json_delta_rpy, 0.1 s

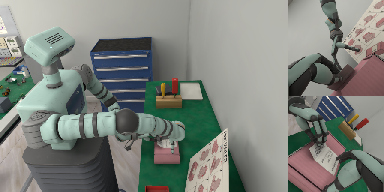R 532 23 932, 0 -6 -100, 7 100 -6, 81, tips 13 -10 103, 18 89 104, 4 90 105. L 451 69 919, 82 -3 -57, -57 7 -82, 0, tips 13 -36 104, 17 -45 105, 4 -44 104. Base. Camera 470 -741 1745, -8 83 -55, 100 6 -6

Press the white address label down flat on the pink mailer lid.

{"right": {"position": {"x": 0.2, "y": 0.9, "z": -6.0}}}
